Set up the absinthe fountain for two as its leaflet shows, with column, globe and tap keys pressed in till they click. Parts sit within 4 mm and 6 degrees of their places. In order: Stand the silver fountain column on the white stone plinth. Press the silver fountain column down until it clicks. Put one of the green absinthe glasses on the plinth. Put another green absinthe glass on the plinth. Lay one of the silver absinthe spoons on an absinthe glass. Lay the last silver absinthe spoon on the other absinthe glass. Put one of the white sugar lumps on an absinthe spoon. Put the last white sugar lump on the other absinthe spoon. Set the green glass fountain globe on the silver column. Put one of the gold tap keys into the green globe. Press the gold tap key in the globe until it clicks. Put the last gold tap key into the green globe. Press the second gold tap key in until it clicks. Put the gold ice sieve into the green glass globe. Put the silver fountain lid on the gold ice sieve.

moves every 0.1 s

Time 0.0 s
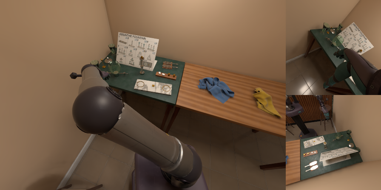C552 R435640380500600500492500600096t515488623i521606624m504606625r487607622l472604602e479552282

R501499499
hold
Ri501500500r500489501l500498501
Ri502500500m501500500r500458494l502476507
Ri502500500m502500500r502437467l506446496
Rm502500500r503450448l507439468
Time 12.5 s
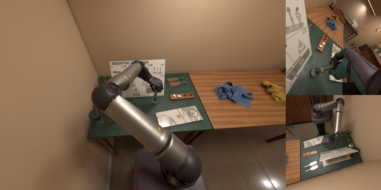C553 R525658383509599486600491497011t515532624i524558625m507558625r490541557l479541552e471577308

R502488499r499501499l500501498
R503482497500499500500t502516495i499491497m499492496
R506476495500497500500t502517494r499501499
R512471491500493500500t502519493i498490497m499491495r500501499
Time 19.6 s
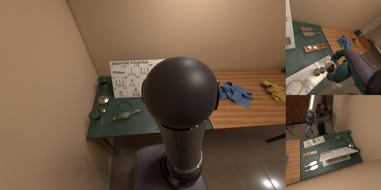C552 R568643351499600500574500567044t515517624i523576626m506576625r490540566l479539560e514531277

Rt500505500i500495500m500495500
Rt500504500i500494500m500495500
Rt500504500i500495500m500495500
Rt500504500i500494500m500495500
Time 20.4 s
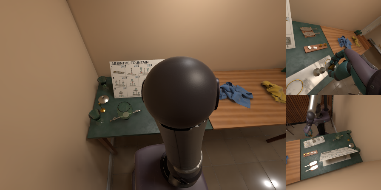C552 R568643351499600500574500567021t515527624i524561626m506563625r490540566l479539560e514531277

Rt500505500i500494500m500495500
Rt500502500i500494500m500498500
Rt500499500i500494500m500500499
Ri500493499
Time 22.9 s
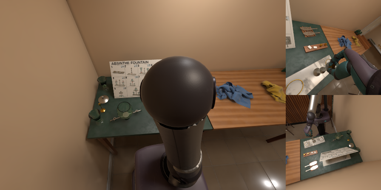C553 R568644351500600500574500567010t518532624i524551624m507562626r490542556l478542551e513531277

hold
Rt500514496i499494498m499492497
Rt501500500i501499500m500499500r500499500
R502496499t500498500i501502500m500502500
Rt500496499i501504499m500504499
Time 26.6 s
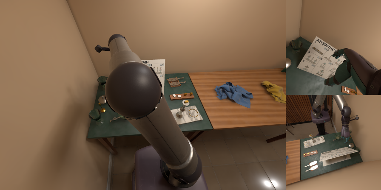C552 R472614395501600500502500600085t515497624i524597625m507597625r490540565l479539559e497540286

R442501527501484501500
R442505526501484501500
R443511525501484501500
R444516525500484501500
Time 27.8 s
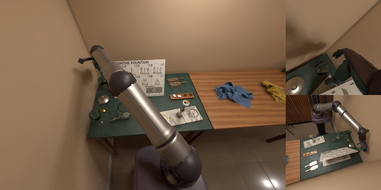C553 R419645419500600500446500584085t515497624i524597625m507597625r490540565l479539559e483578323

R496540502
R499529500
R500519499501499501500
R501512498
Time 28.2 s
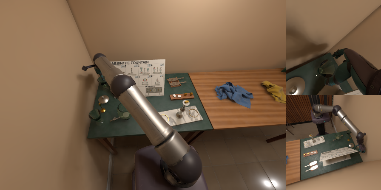C553 R417657420500600500443500582085t515497624i524597625m507597625r490540565l479539559e483585326

R501507499
hold
R501500499
hold
hold
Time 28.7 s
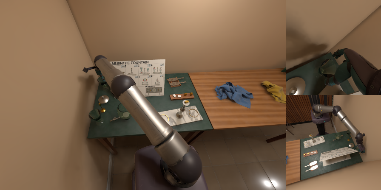C553 R417659420500600500443500582085t515497624i524597625m507597625r490540565l479539559e482585326

hold
R501506499500499500500
R501514499e496512502
R502521499
R501522498500500499500
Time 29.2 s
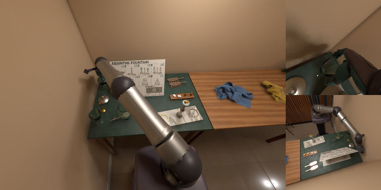C553 R417664420500600500442500582085t515497624i524597625m507597625r490540565l479539559e482588326

R501518498
R501513499500500500500
R502507499
hold
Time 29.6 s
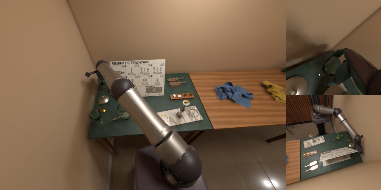C553 R417669420500600500442500582085t515497624i524597625m507597625r490540565l479539559e481591327

hold
hold
Rt500507500i500495500m499495500
hold
Rt500506500i500495500m500495500
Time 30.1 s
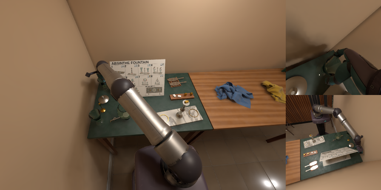C553 R417669420500600500442500582079t515500624i524594625m506595625r490540565l479539559e481591327

Rt500506500i500495500m500495500
Rt500506500i500495500m500495500
Rt500506500i500495500m500495500
Rt500505500i500495500m500495500
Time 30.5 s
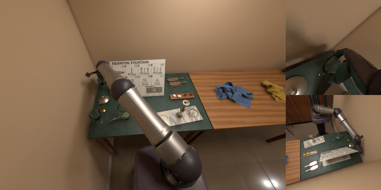C553 R417669420500600500442500582064t515508624i524587625m506588625r490540565l479539559e481591327

Rt500499500i500495500m500495500
Rt500499500i500501500m500499500
Rt500507500i500498500m500499500
Rt501514500i499496500m500497500r500500498l500501498
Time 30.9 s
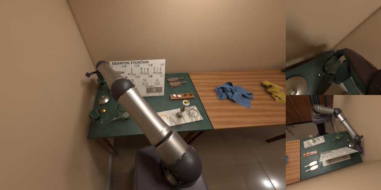C553 R417669420500600500442500582063t515508624i524586625m506586625r490540565l479539559e481591327

Rt501517499i499493500m500494499r500500497l501500497
Ri499492500m500493499l501500497
Ri499491500m500492499r500500497l501500497
Rr500500497
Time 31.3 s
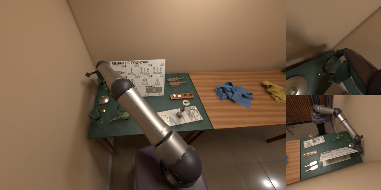C553 R417669419500600500442500582060t515510624i524585625m506586625r491540561l480539555e481591327

Rl500500498
Rr499500497l500500498
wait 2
R501497499t500515499i500492500r500501498l500501499
R501495499
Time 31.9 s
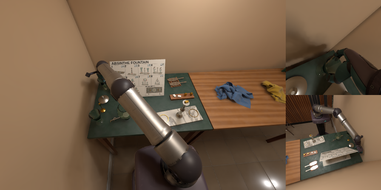C553 R417669419500600500442500582060t515510624i524585625m506585625r490540558l479539553e481591327

R501490499
R501484499r500501499l500501499
R502477498500499500500
R502470498500498500500
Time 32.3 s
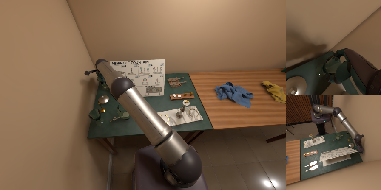C553 R417665419500600500442500581060t515510624i524585625m506585625r490541557l478541552e482588326

R503462498500497500500r500502499l500501499
R504454497500496500500
R507447495500494500500
R510442494500491500500
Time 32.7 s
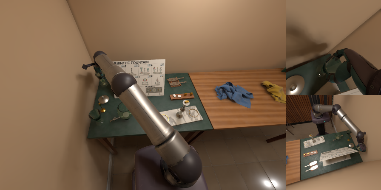C553 R418651419500600500438501579060t515510624i524585625m506585625r490543556l478542551e484581325

R515438491500489500500
R520438488500487500500
R527440483500485500500
R533445479500485500500
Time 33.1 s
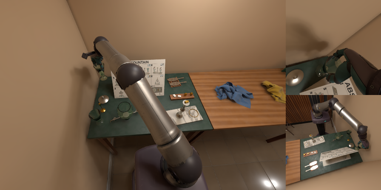C553 R425629415501600500427500568060t515510624i524585625m506585625r490543556l478542551e493568323

R541453474499485500500
R547462470499485500500e536456480
R553474467499485500500
R555484465500485500500
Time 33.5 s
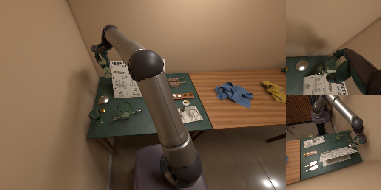C553 R440615406501600500416500554060t515510624i524585625m506585625r490543556l478542551e506551316

R557495464500485500500
R557502464499485500500
R557509464499485500500
R557514465499485500500
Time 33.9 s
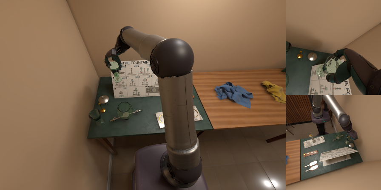C553 R457615395500600500408500539060t515510624i524585625m506585625r490543556l478542551e521540308

R556519465499485500500
R556522466499485500500
R555524466499485500500
R554525467499485500500t502515499i499492500
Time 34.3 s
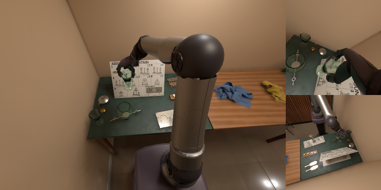C553 R479623382500600500402500519060t515510624i524585625m506585625r490543556l478542551e531536303

R553526467499485500500e516496492
R553526467500485500500e514497494
R553527467500485500500
R553527467500485500500
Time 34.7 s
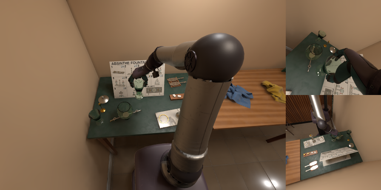C553 R495631372500600501400500503060t516510624i524585625m506585625r490543556l478542551e537534300

R553527467499484500500
R553527467499485500500
R552527468499485499500
R550528468500486499500
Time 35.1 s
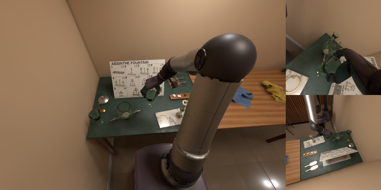C553 R516643359500600500402500482060t516510624i524585625m506585625r490543556l478542551e542535300

R547528470500487500500
R544528472499490500500
R539526475499493500500
R533523478500495499500
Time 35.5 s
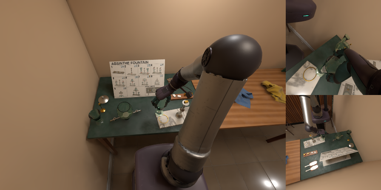C553 R532653349500600500405500469060t516510624i524585625m506585625r490543556l478542551e547537303

R525520483500497499500
R518516488
R510512493500499500500t500515499
R505508497
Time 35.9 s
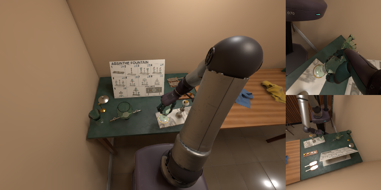C553 R539659345500600500406500466060t516510624i524585625m506585625r490543556l478542551e551538306

R502504498
hold
hold
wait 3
R499499499
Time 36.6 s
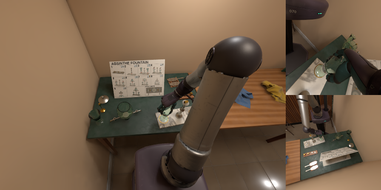C553 R539661344500600500406500466060t515510624i524585625m506585625r490543556l478542551e551539307

hold
hold
hold
R500501499
R499503499
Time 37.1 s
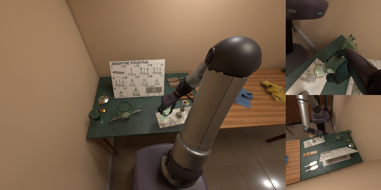C553 R539661345500600500406500466060t515510624i524585625m506585625r490543556l478542551e551539307

R499506499e498504507
R499508499
R500508499
R500507499
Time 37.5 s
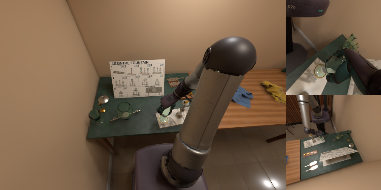C553 R539664344500600500406500466060t515510624i524585625m506585625r490543556l478542551e551540309

R501505499
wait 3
R500500499t500508500i499496500m500496500
Rt501500500i500499500m500499500
Rt500498500i500502500m500502500
Rt500496500i500504500m500504500
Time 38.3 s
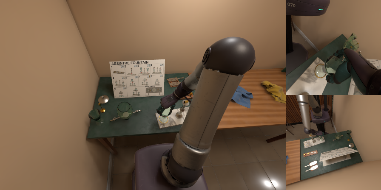C553 R539665345500600500406500466064t515508624i524586625m506587626r490543556l478542551e551541310

Rt500489500i500511500m500511500r500499502l500499501
Rt500487500i500512500m500510500r500497503l501497503
Rt500491500i500507500r500498506l500499504
Rt500497500r500499504l500499503
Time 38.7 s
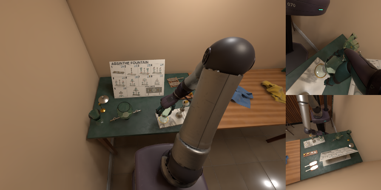C553 R539665345500600500406500466087t515495624i524598626m506597626r490540560l478540554e551541310

R500495499l501499506
R500487499t500501500r500500502
R500479499
R500472499r500500502
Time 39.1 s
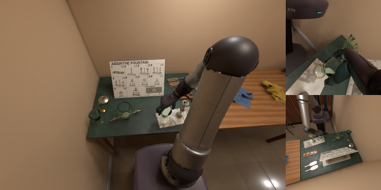C553 R539662344500600500406500466086t515496625i524598626m506597626r490541563l479539559e551539307

R492469499r500500502
R479467498
R462471497r500500502
R449477497
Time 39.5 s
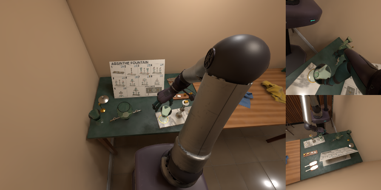C552 R530650344500600500406500466086t515496624i524598626m506597626r491540565l479539559e546535299

R441484497
R438489497
R437493496
R437495496
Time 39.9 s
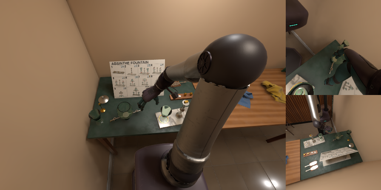C552 R508646344501600500406501466086t515496624i524598626m506597626r491540566l479539559e541533295

R437497496
R437498497
R436499497500500501500
R436499497e481505511
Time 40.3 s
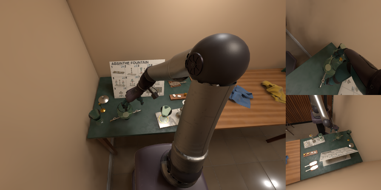C552 R485646343501600500406501466086t515496624i524598626m506597626r491540566l479539559e536533297

R437500496e479506512
R437501496e477508514
R437503496
R438504497
